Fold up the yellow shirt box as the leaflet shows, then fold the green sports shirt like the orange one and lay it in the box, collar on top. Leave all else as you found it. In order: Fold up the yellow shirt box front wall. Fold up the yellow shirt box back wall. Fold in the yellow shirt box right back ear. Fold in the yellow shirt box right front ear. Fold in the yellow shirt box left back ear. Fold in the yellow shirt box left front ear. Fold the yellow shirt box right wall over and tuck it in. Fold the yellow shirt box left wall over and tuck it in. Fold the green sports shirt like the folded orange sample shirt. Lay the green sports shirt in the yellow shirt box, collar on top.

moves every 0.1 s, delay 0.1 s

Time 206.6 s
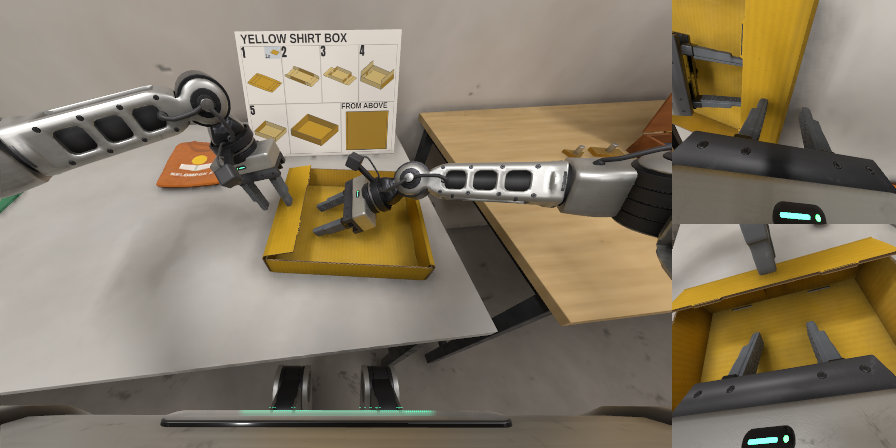C551 R489596330417556506507500600061e595542295 L469585331528596499404528506045e396536290 E500552

hold
hold
hold
hold
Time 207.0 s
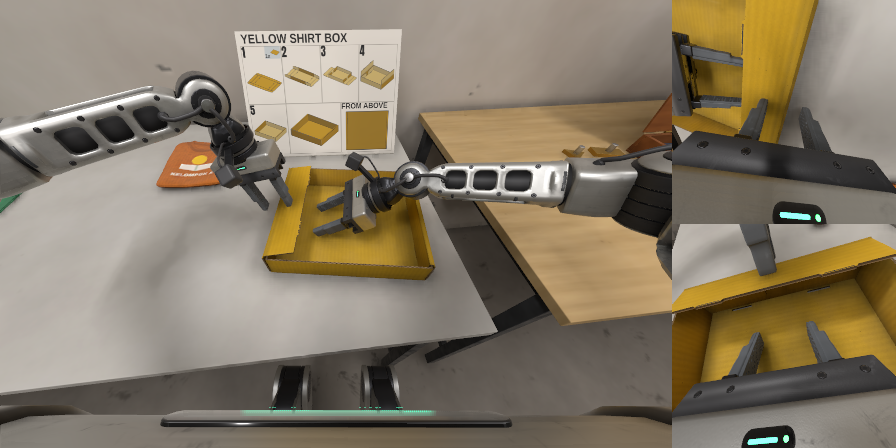C551 R489596330417556506507500600061e595542295 L469585331528596499404528506045e396536290 E500552

L500508499500500504494
L502510499500500506491
L503511499499500507500
L504511499499500508497
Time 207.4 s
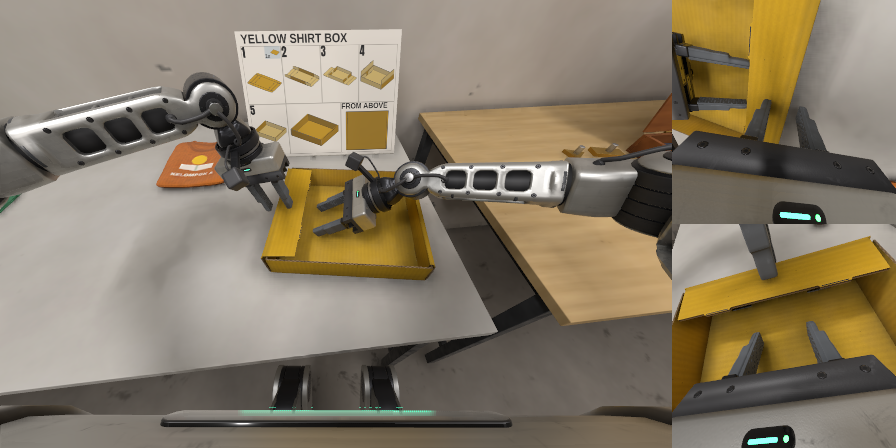C551 R489596330417556506507500600061e595542295 L470587331524597499403524506036e397536291 E500552

L503511499500500509500
L502511499500500508500
L502514499499500507500
L501516499499501506500
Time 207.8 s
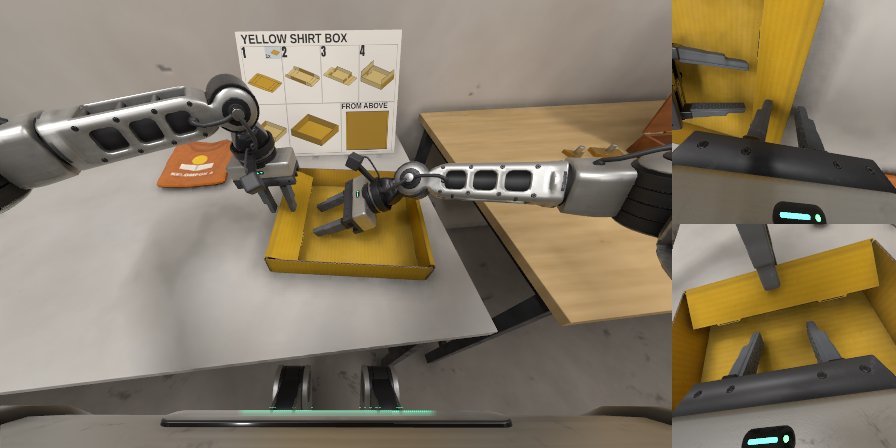C551 R489596330417556506507500600061e595542295 L472588331514599500401514506033e402535295 E500552

L500513499499501504500
L498509500499500503497
hold
L496507500
